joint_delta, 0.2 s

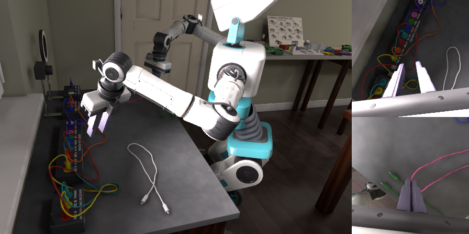R joints 111 9 -100 96 -75 79 14, 417 31 848, 8 3 -100, 93 -35 7, 3. L joints 107 94 -84 87 -79 92 -30, 415 562 921, 38 -18 -91, -42 -91 0, 30. Torso joints 213. Base. Camera 22 1183 1370, 20 -86 -47, -96 -27 9

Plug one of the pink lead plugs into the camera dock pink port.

R564530542544490504539497 B500500500
